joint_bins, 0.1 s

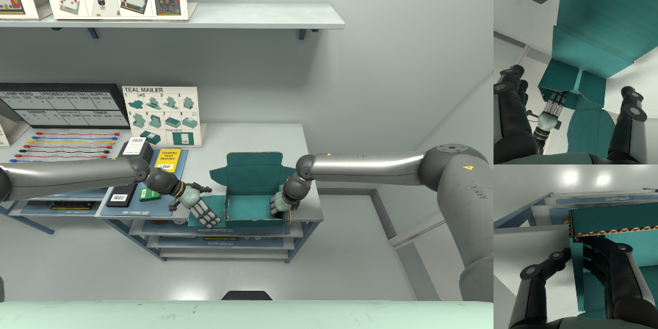R joints 71 33 -110 96 -54 -23 57, 482 -138 883, 12 7 -99, -3 100 7, 9, tips 0 -14 143, 23 13 145, 0 13 146, -23 13 145. L joints 73 49 -114 94 -27 14 -29, 482 139 927, 1 -62 -78, 95 25 -19, 126, tips 0 81 142, 23 -81 143, 0 -80 143, -23 -83 141. Torso joints 920. Base. Head 0 52. Camera 131 1 1640, 61 0 -79, 0 -100 0

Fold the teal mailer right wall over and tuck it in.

128 127 128 126 128 129 128 60 128 122 129 128 132 129 128 131 129 128 131 129 131 132 131 136 117 119 150 247 128 127 128 128 131 127 128 131 127 128 130 128 128 128 128 128 128 128
